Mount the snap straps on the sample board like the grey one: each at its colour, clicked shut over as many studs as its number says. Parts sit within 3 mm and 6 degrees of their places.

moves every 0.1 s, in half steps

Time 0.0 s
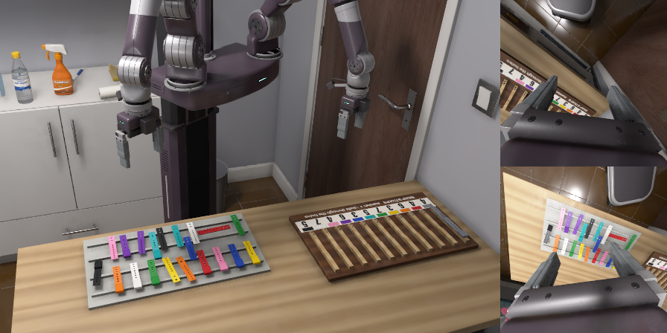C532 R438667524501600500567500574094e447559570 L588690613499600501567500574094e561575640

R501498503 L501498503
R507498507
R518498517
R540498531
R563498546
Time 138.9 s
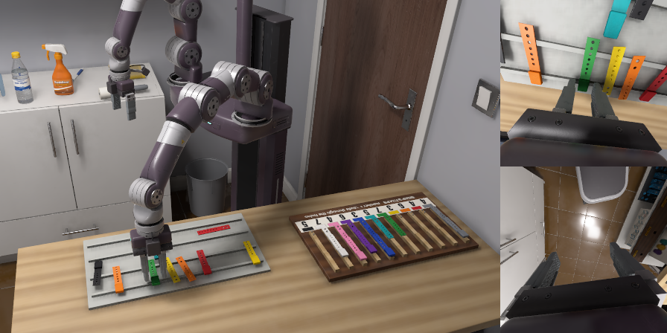C532 R397697645500600499565500424094e428581670 L448731484505599484595500531032e472636545

L501512498
L499506502
L499502502
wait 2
L501498503500500500468
hold
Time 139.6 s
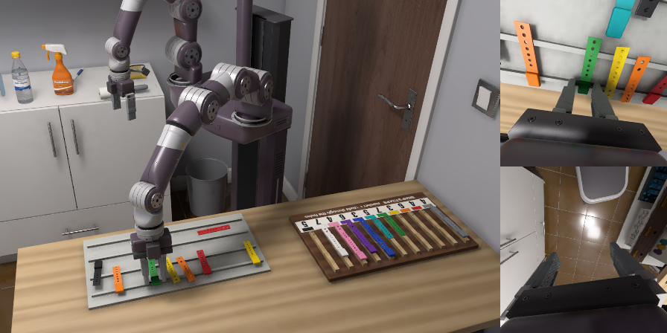C532 R397697645500600500565500424094e428581670 L448733483505599484595500531032e472638544

hold
hold
hold
hold
hold
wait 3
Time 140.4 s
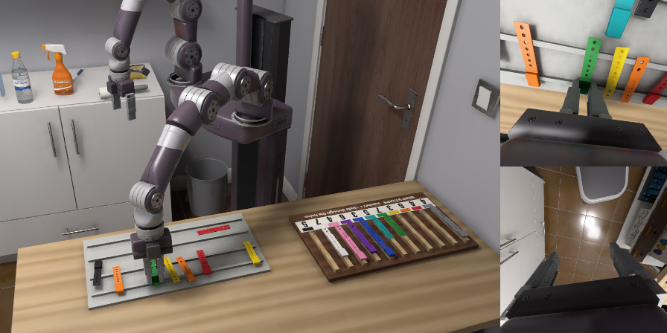C532 R397697645500600500565500424094e428581670 L448733484505599484595500531019e472638544

L501482503
L503466503
L521454507
L546454513
L575464520
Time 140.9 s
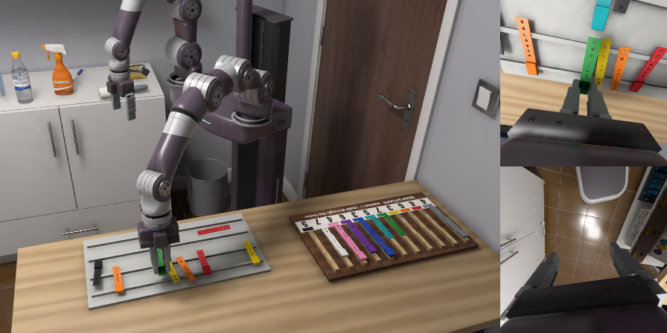C532 R397697645500600500565500424094e428581670 L454724485505598483595501531019e475629546

L599480526
L610492530
L612498530501498498500
L612500530
L612500530
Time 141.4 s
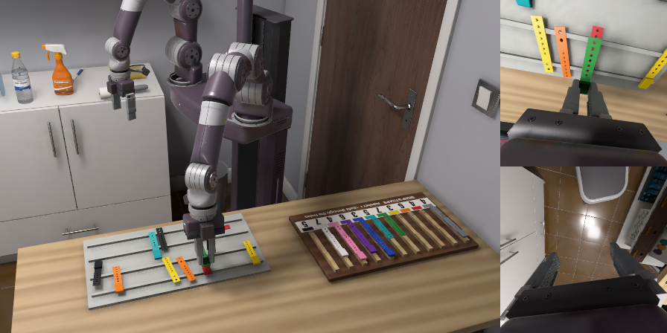C532 R397697645500600500565500424094e428581670 L482723492505598483595501531019e490616548

L613498528
L613498528
L612498530
L612500530
L612500530503500499500
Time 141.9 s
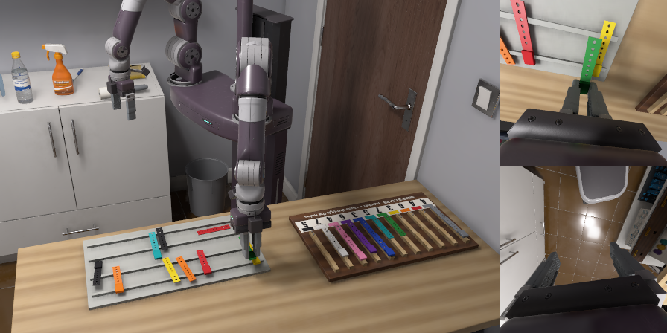C532 R397697645500600500565500424094e428581670 L511723499504599484595501531019e506611550

L612498530
L614498531503500499500
L614498531503500499500
L612498530
L612498530
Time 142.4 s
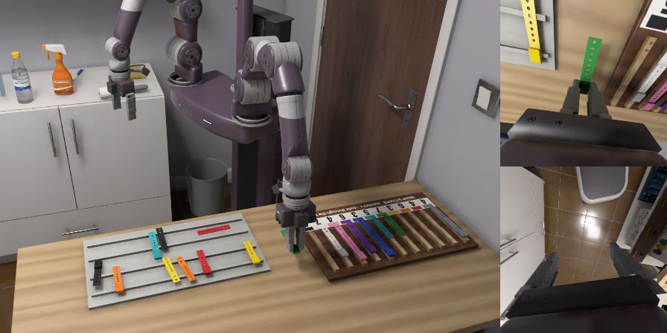C532 R398697645500600499565500424094e428581670 L540724507504599485595501531019e524609553

L613498528499500497500
L613498528497500497500
L612498530
L614498531
L614498531
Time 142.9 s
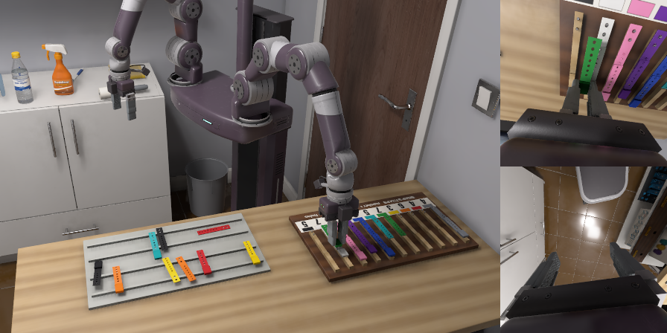C532 R398697645500600499565500424094e428581670 L569723514504599484595501531019e541611559

L612500530
L613498528
L612498530
L612498530
L612500530
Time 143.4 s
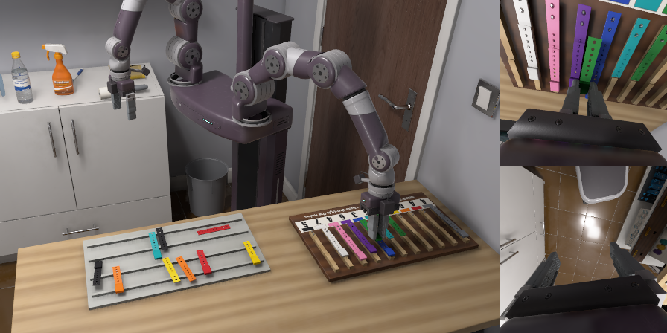C532 R398697645500600499565500424094e428581670 L598724521504599484595501531019e557618565

L610500529
L605500528
L585502523
L564504517
L537506510
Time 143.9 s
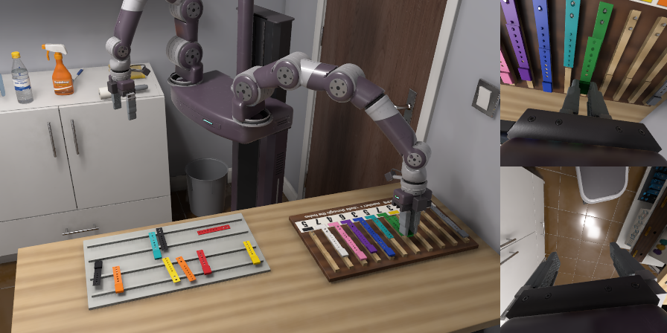C532 R398696646500600499565500424094e428581670 L620725527504599484595501531019e569629570

L516506503
hold
L500500500501498498500
hold
L497498501
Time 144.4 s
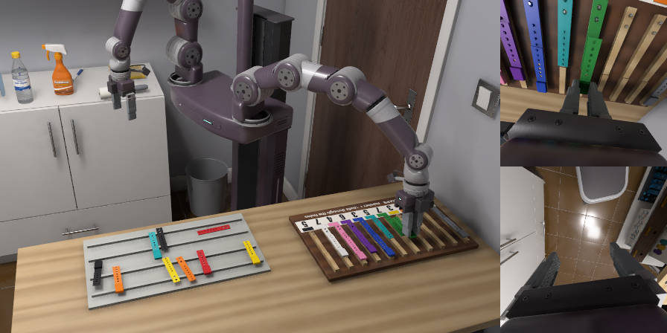C532 R398697646500600499565500424094e428581670 L621726527505599484595500532019e570631570

hold
hold
hold
hold
L496498499
hold
hold
L497498501
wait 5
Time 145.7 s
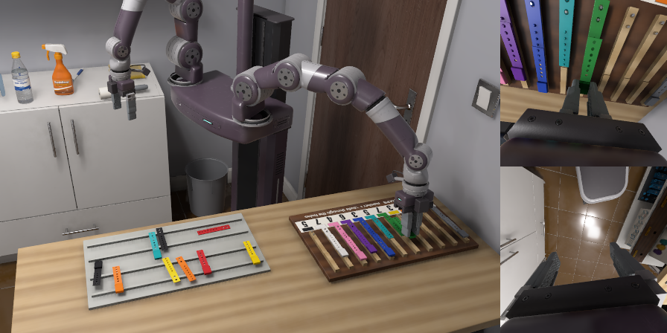C532 R398697646500600499565500424094e428581670 L621726527505599484595500532019e570631570

L497506503
L497516503499500502500
L497520503
L499516502
L499508502
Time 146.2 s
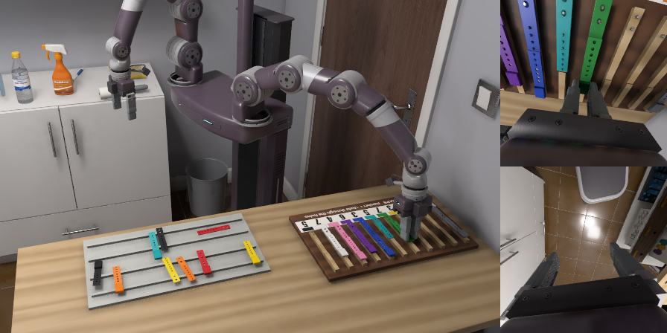C532 R398696645500600499565500424094e428581670 L620730527504599484595501532019e570634569

L499504502500500500510
L497500501500500500509
hold
hold
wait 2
L499486502
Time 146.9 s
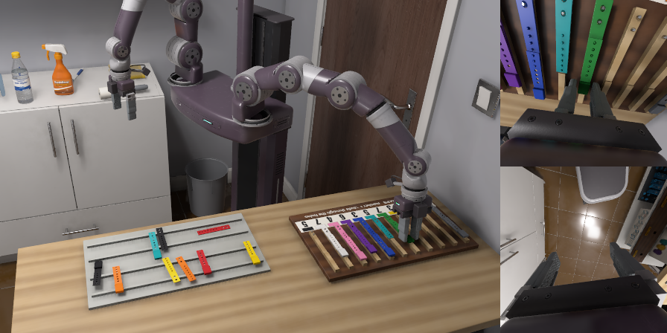C532 R398697646500600499565500424094e428581670 L620730528504599484595501532028e571635569

L498478506
L490480524508500502500
L485492541515500505481
L481498551519500506500
L482502549519500506500
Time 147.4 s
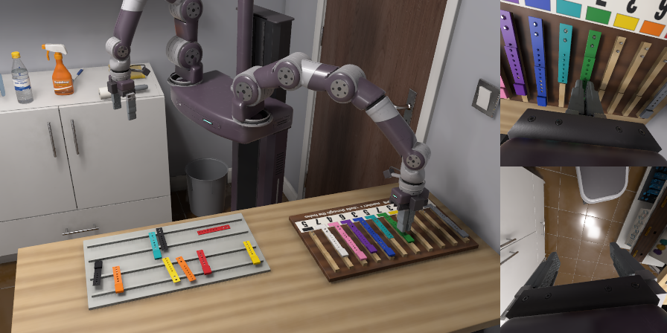C532 R398697646500600499565500424094e428581670 L618728536501600494595501532008e570630571

L486504537515500505500
L490508524510500503500
L494508513
L498506506
L497512501
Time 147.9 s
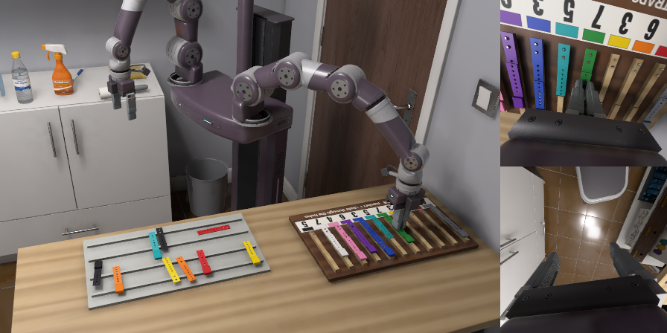C532 R398697646500600499565500424094e428581670 L616730540499600500595501532008e570631571

L497518501
L497522501
L495530503
L495534503
hold
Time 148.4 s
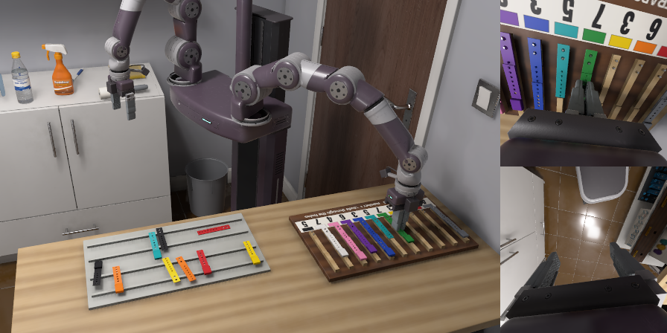C532 R397697646500600499565499424094e428581670 L616731540500600499595500532008e571632571

hold
L495516503
L493500502501502503503
L482478498501508503500
L463458492500518500500
L432456482499536497500
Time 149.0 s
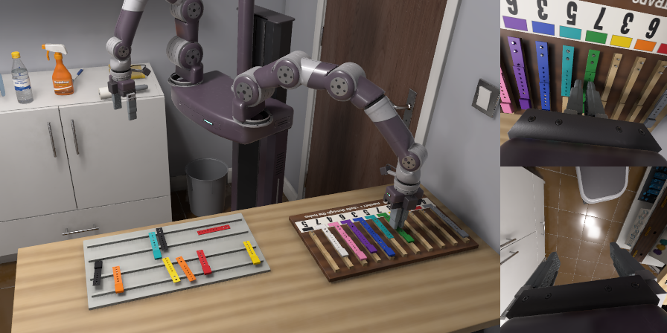C532 R398696645499600500565500424094e428581670 L613727539499600500597501526011e568627571

L403472475500550500500
L390488469500558500500
L387496465500560500500
L387500465499560502500
L387498467501560503500
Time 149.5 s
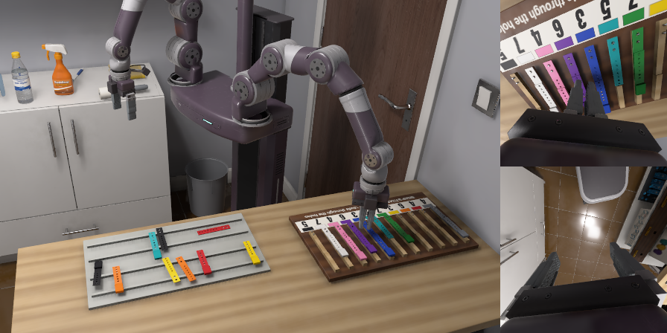C532 R398696645500600500565500424094e428581670 L586724532500600500597500476011e554615565

L386498469501562503500
L386498469500562500500
L387500467500560500500
L385500467499560502500
L387500467499560502500
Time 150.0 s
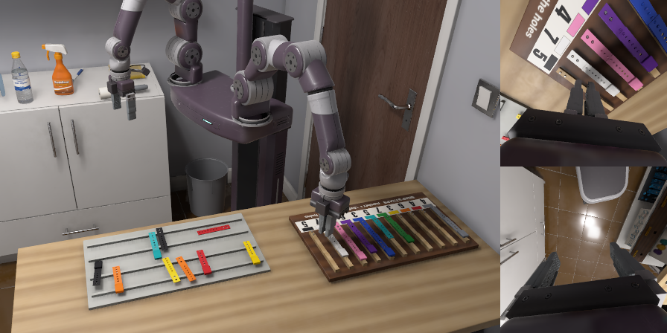C532 R398697645500600500565500424094e428581670 L557724523500600501571500429011e537610558

L387498467499562502500
L387498467499560502500
L385500467499560502500
L387500467499560502500
L387498467499562502500
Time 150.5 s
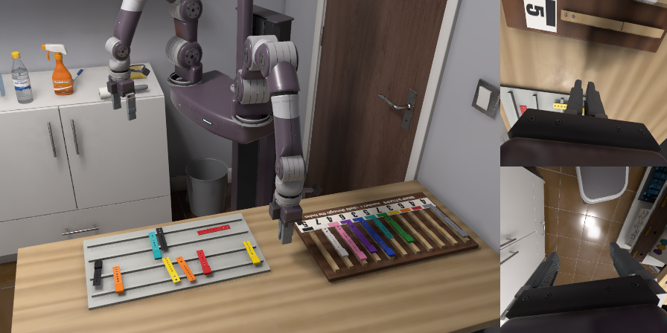C532 R397697645500600500565500424094e428581670 L528724515501600501524501403011e520609553

L386498469499562502500
L386498469499560502500
L384498469499560502500
L385498467499560502500
L387498467499560502500
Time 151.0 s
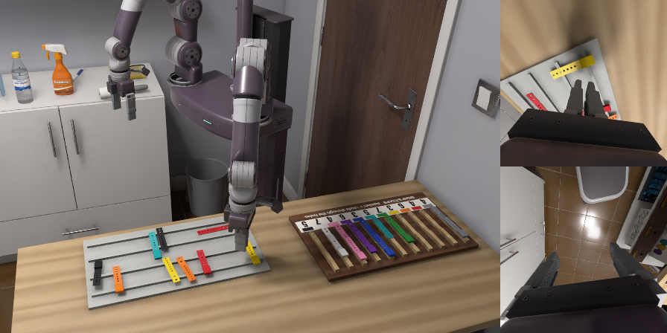C532 R397697645500600500565500424094e428581670 L499724506501600501470501405011e502612549

L387498467499562502500
L388498470499562502500
L388498470497560501500
L388498470497558501500
L394500470499556502500
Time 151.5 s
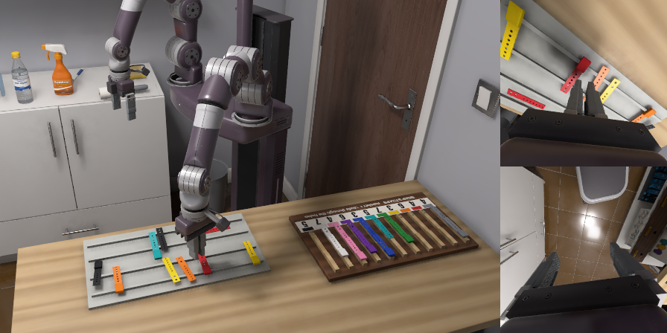C532 R397697645500600500565500424094e428581670 L470724498501600500425501434011e486620546

L413508476499548502500
L438514484499534502500
L467516491499518502500
L489512496
hold
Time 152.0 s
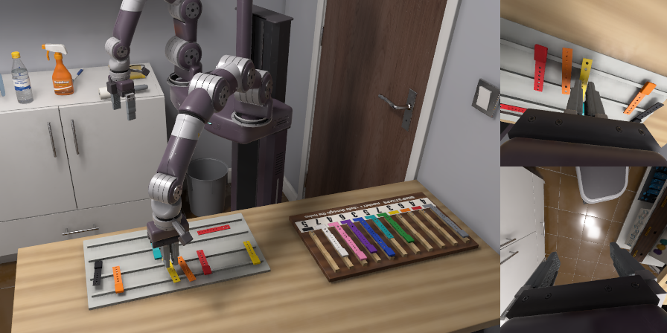C532 R397697645500600499565500424094e428581670 L456728494501600501410501456011e478629544

hold
L499498502
hold
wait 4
L501496503
L503496503
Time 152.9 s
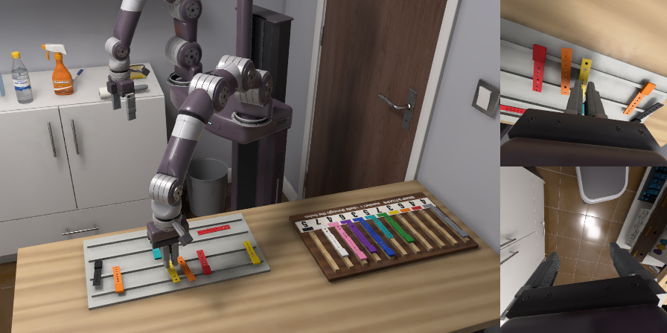C532 R397697645500600500565500424094e428581670 L456728494500600501410500456011e478629544

L503498503
hold
hold
hold
L503508499
L506518496
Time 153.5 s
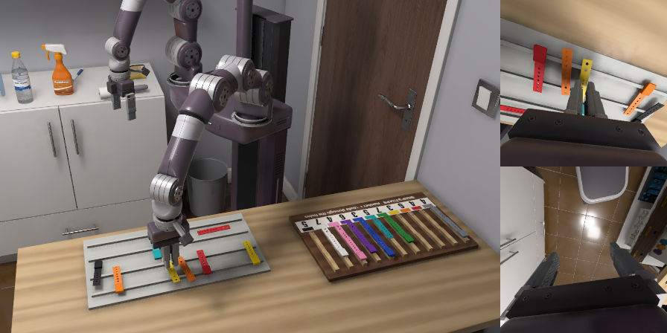C532 R397697645500600499565500424094e428581670 L456729493500600501410500456011e478629544

L506522496
L503520499
L500512500497500501500
L499506502
hold
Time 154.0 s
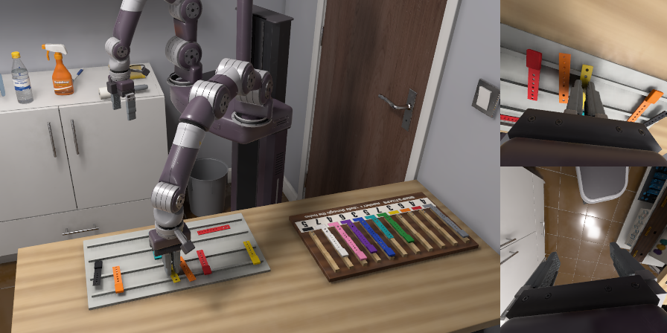C532 R397697645500600500565500424094e428581670 L457733492500600500410500456011e479633543

hold
L501500503500500500489
hold
hold
hold
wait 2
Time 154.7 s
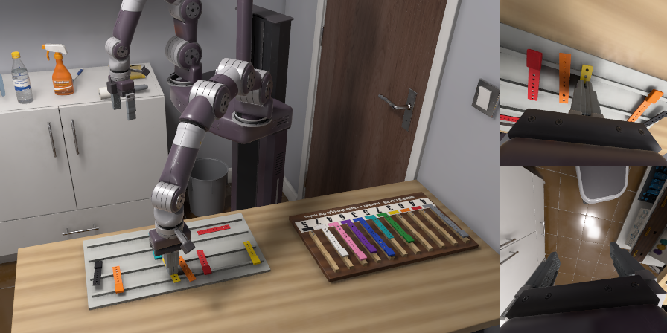C532 R397697645500600499565500424094e428581670 L457733493500600500410500456002e479633543

L501484503
L505468504500498500500
L520454509500490500500
L544454519500478500500
L574466526500464500500
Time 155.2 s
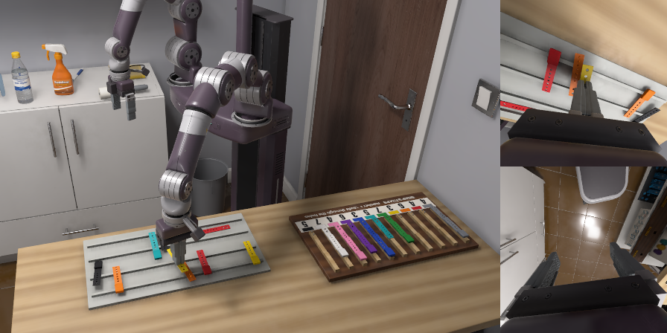C532 R397697645500600500565500424094e428581670 L463725495499600499416499446002e482625545

L596482533502452501500
L606492536503446499500
L608496537503444499500
L609500540501444498500
L609500540501444498500
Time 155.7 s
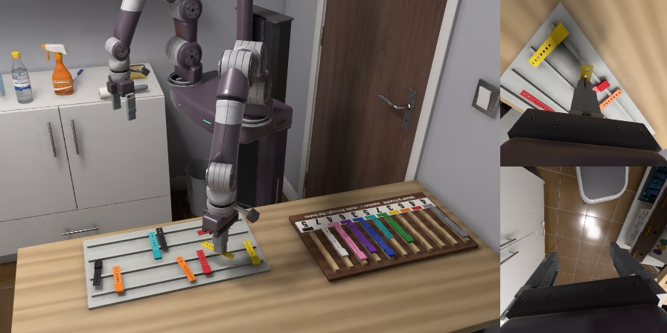C532 R397697645500600500565500424094e428581670 L490724504499600500451499413002e496614548

L610498538501444498500
L610498538500444500500
L609500540500444500500
L609498540501444498500
L609498540501444498500
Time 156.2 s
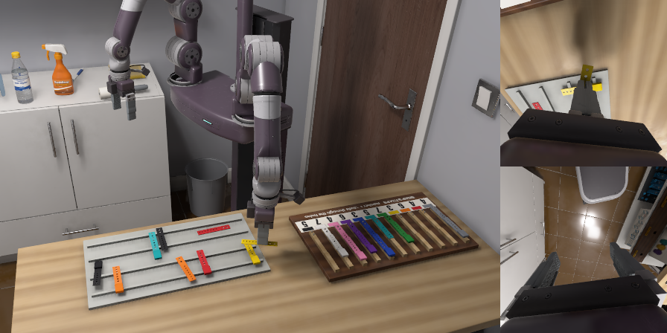C532 R397697645500600500565500424094e428581670 L518724514499600500499500400002e513609552

L610498538501444498500
L612500538501444498500
L612500538503444499500
L611500540503444499500
L609498540501444498500
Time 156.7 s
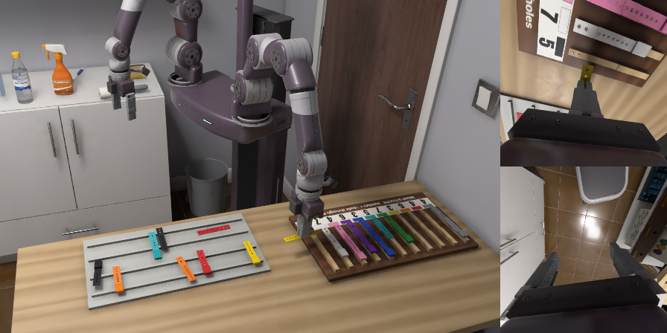C532 R398697645500600499565500424094e428581670 L547724523499600500547501412002e530608557

L609498540501444498500
L609498540501444498500
L609500540501446498500
L610500538501444498500
L609498540501444498500
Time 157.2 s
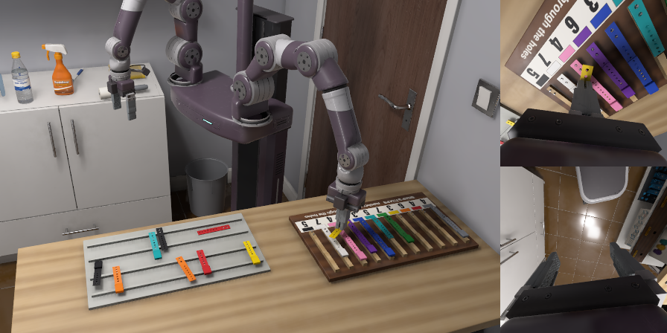C532 R398697645500600499565500424094e428581670 L575725533499600500584501446002e547611564

L609498540501444498500
L610498538501444498500
L608498537501444498500
L607500539501444498500
L609500540501446498500
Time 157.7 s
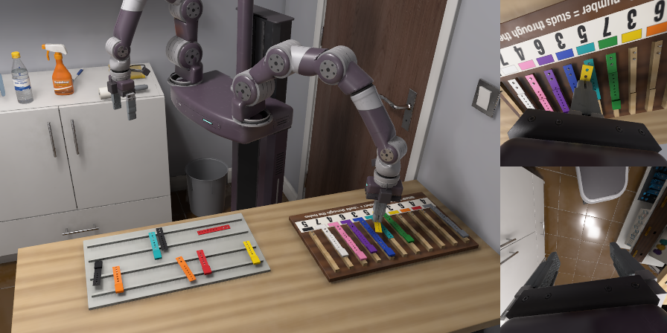C532 R398697645500600499565500424094e428581670 L603725542499600500600501493002e562618571

L608498537501446498500
L600500535499448497500
L583506529499456497500
L560510522501468498500
L532512512501482498500
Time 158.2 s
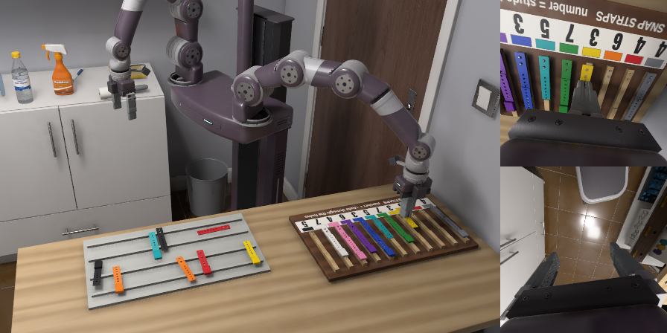C532 R398696646500600499565500424094e428581670 L624726549499600500595501531002e573629577

L511510504
hold
hold
L497498501
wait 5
L496498499
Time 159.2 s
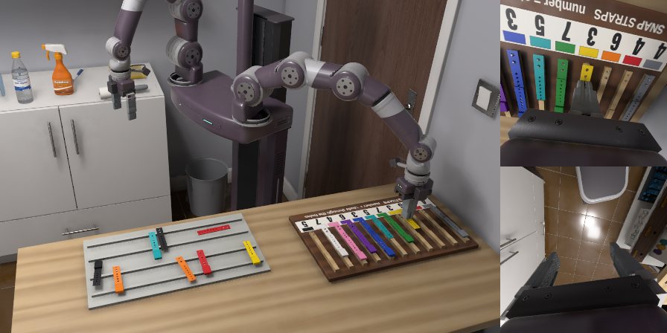C532 R398697646500600499565500424094e428581670 L625728550500600500595500532002e574631577

hold
hold
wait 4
L498508499
L498518499499500502500
L496526499
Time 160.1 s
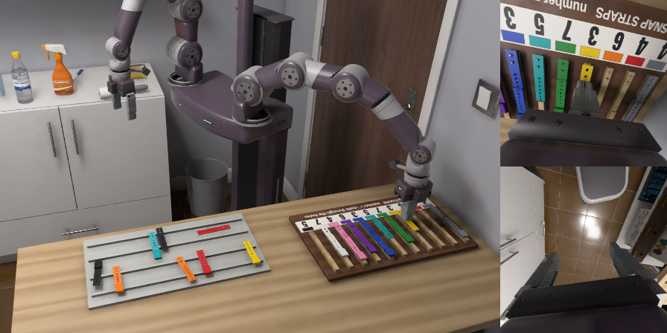C532 R398697646500600499565500424094e428581670 L624730549499600500595501532002e574633576

L497526501498500499500
L495524503
L495530503
L495534503
L495534503
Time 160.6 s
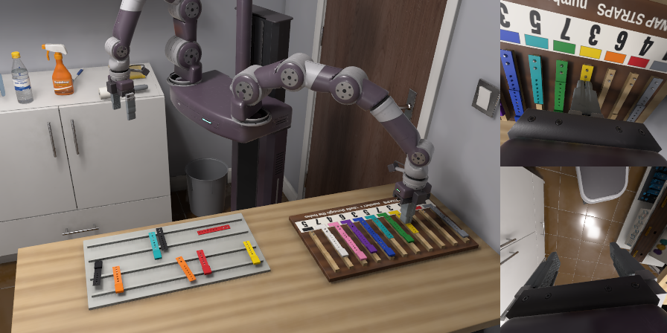C532 R397697646500600499565499424094e428581670 L624731549500600498595500532002e575635576

hold
hold
L496524501
L496516501
L497508501
L497502501
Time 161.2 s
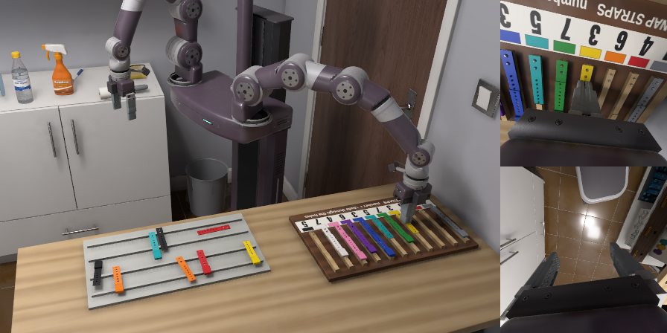C532 R398697646500600499565500424094e428581670 L624731549499600499595501532002e575634577

L497498501
L498498499502500501510
L498498499500500500509
hold
L497496501500500500500
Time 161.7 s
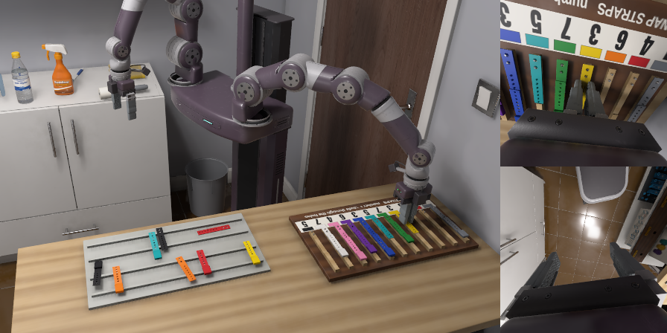C532 R398696646500600499565500424094e428581670 L624731549499600499595501532011e575634576

hold
L499498502
hold
hold
hold
L497482501
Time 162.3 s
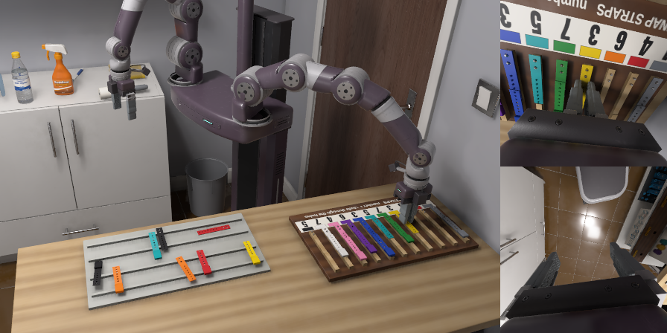C532 R398696646500600499565500424094e428581670 L624731549499600499595501532011e575634577

L494466500500500500521
L472460495
L445468488
L416478481
L392490477
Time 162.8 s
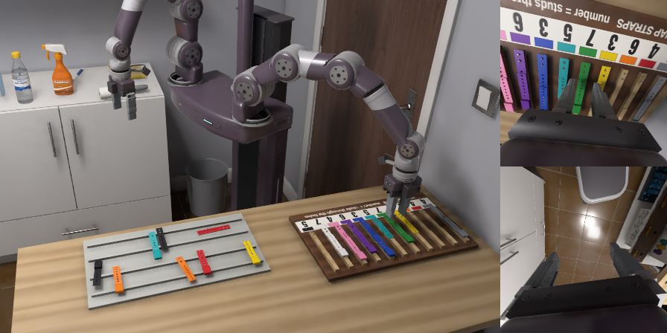C532 R398696646499600499565500424094e428581670 L612724546500600499595501532032e569623575

L382498476
L382500474
L382500474
L380498476
Re502500501 L380498476e444466471
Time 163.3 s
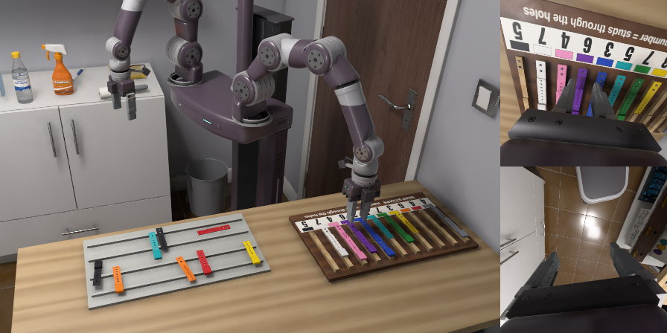C532 R398697645500600500565500424094e428581670 L581724540500600500595500532032e553611570

L380500476
L382500474
L382500476499498502500
L382498476
L380500476
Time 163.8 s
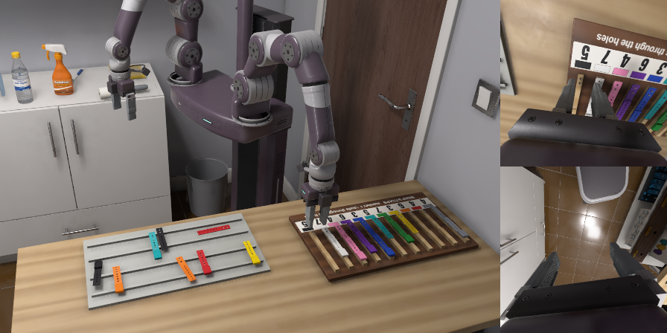C532 R398697645500600500565500424094e428581670 L551724534500600500595500533032e537605563

L380500474
L382500474
L382498476
L382498476
L380498476
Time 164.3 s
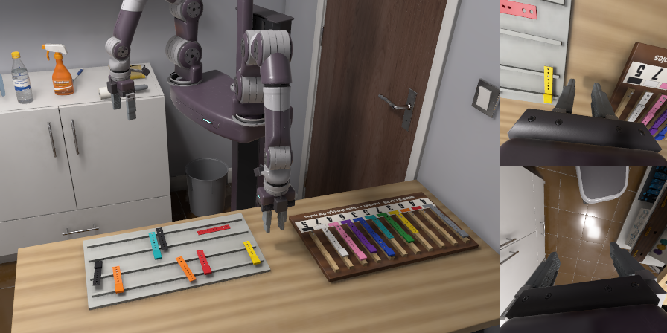C532 R397697645500600500565500424094e428581670 L521724527501600500595499533032e518603558

L382500476
L382500476
L382498476
L379498478501498504500
L379498478
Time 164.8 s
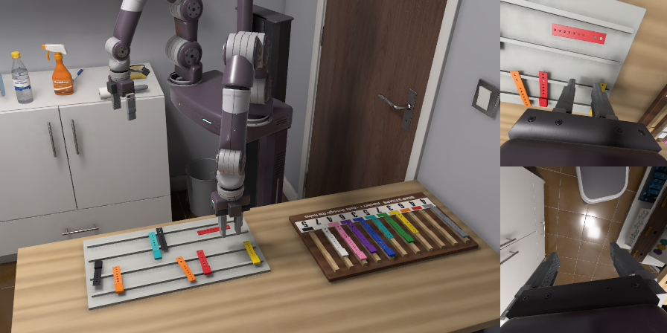C532 R397697645500600500565500424094e428581670 L491724521500600500594500533032e499606555

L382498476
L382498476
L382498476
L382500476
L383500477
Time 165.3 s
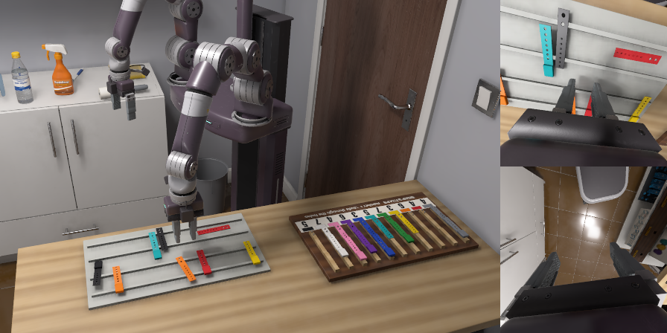C532 R397697645500600500565500424094e428581670 L460724514500600500594499533032e481612554

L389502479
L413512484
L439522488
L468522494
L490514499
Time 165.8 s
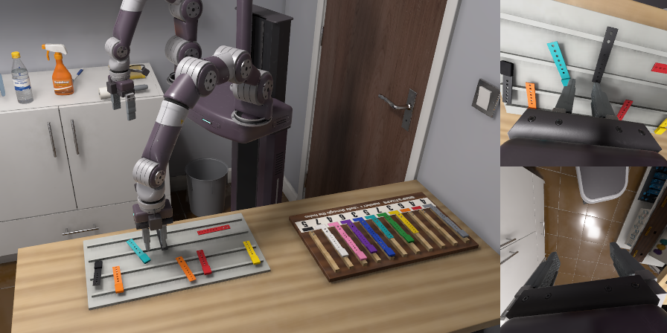C532 R397697645500600499565500424094e428581670 L444728511500600500594500533032e470621552

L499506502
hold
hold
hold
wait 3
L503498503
